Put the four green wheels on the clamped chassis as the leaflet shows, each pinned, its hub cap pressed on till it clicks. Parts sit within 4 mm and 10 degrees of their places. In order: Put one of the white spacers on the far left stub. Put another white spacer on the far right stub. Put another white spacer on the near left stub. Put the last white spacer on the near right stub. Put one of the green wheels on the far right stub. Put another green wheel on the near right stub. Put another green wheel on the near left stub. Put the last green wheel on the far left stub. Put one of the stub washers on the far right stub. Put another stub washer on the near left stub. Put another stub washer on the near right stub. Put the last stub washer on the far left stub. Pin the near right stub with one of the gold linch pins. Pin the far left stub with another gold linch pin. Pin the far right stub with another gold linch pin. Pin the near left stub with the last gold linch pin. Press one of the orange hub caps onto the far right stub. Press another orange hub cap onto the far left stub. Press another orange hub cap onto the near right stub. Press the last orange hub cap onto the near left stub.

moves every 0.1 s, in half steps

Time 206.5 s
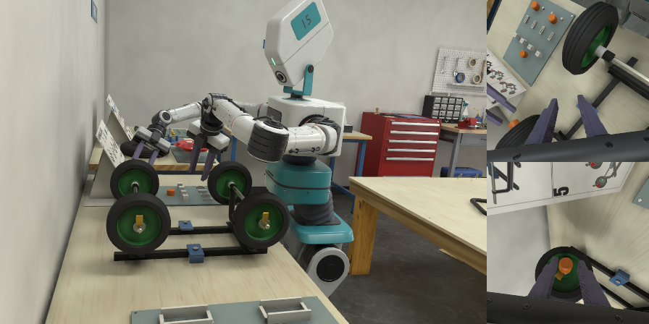C513 R417594608485562423586547521041e475540717 L470587591479591537581537454041e517539500

R517492593502516471500 L464524588492538534500
R521494604503522460500e539484555 L462522587491544538500e447506547
R523496605505528451500e538480549 L462522579490548540500e455504549
R524496604502532444500e536484542 L463522575490552540500
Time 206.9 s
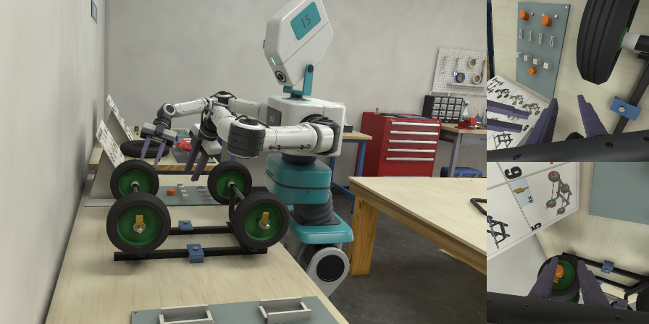C513 R421592630490567427598521506041e483537729 L462592609468586539550550429041e505540511

R524496604500532440500 L464522573490552540500
R521496604502530438500 L462522574490554540500
R520500606503530437500 L463526575489556537500
R520500606504532438500e518494516 L465528576487556538500
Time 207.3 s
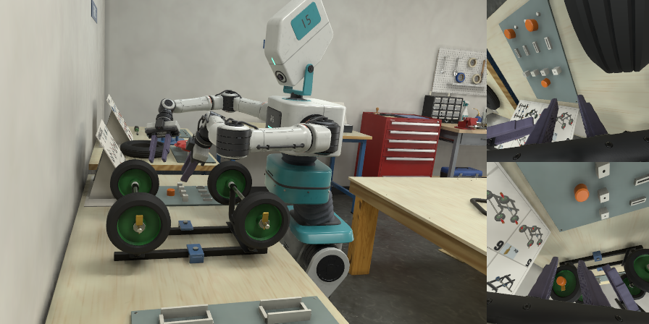C513 R426592653504569428595476482041e490537736 L454597626462580547502551414041e497544521

R521500609507534438500e510492510 L464528578485556539500
R518500609512534441500e510494507 L465528579485554539500
R515502609513534447500e510496507 L464530578483554540500
R513502602511528458500e508496506 L462532579481554541500
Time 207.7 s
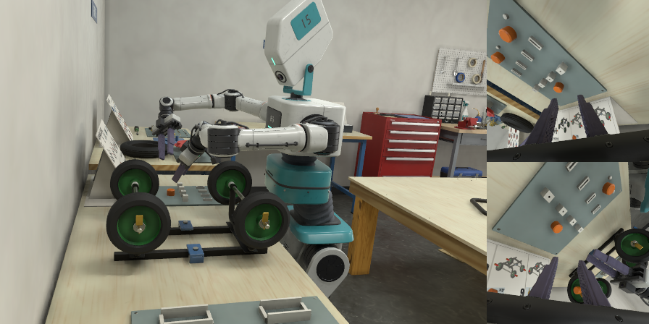C513 R430592677515570430568441457041e493536739 L446604644461575554453534418041e491546535

R511502591510520470500 L462532584481550541500
R508502566509512482500 L463534582482542537500
R505502544504506491500 L465534579484534531500
R501502521502502497500 L472530564489522522500
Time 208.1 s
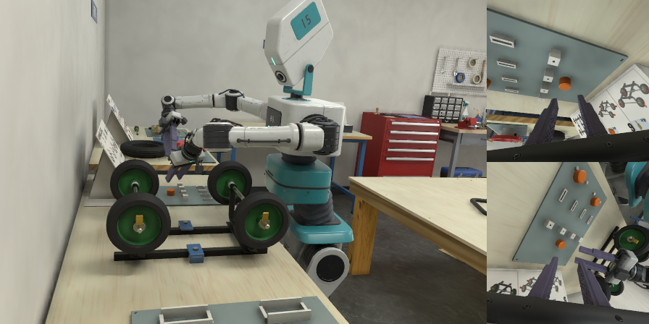C513 R432592692518571432553434447041e494536740 L439612662460572557423507437041e487547553

R500500507 L477524547495512514500
R500500500 L485522526498506506500
L493522510500502503500
L499512502500502503500
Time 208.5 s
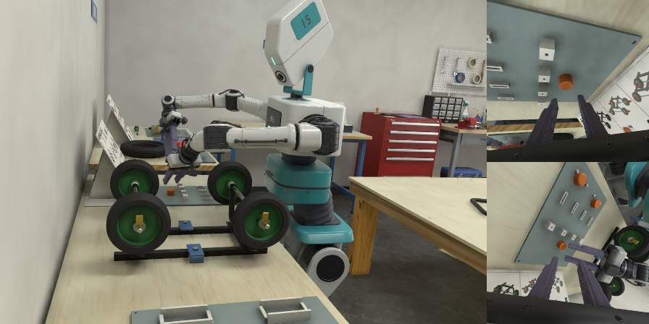C513 R432592693518571432553435446041e494536740 L436617669459571558419500442041e486550561

L498504499
hold
hold
L501514498
